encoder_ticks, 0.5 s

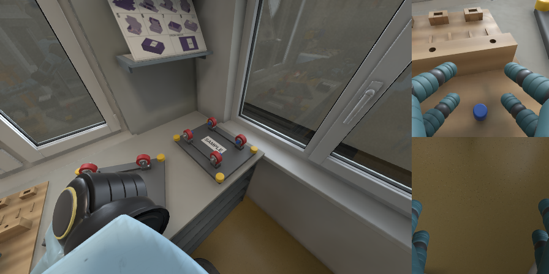R joints 53 92 -120 132 32 -45 56, 172 -338 573, 1 0 -100, 99 16 1, 112, tips 19 -66 131, 19 66 131, -19 66 131, -19 -66 131. L joints -46 -2 131 53 98 -78 2, -310 594 726, 38 81 -44, 91 -42 0, 46, tips 19 31 131, 19 -31 131, -19 -30 131, -19 31 131. Torso joints 556. Base. Head 44 41. Camera 109 58 1265, 54 53 -65, 70 -72 0
2650,3099,678,3549,2414,1535,2681,112,19,-66,131,19,66,131,-19,66,131,-19,-66,131,1527,2030,3534,2648,3161,1156,2065,46,19,31,131,19,-31,131,-19,-30,131,-19,31,131,556,0,0,2048,2549,2512

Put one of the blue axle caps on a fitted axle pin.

2650,3096,677,3546,2413,1536,2683,112,19,-66,131,19,66,131,-19,66,131,-19,-66,131,1530,2034,3538,2624,3184,1154,2039,46,19,31,131,19,-31,131,-19,-31,131,-19,31,130,557,0,0,2048,2547,2513
